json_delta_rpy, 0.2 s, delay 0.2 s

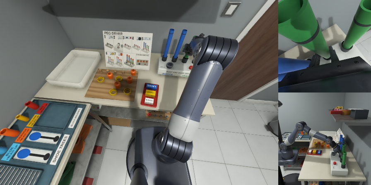R 733 -256 169, 66 -24 -71, -35 -94 -1, 31. Base. Head 0 56. Camera 13 153 643, 56 0 -83, 0 -100 0

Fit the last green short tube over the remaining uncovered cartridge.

{"arm": {"position": {"x": 0.2, "y": -0.1, "z": -5.6}, "grip": 0.24}}
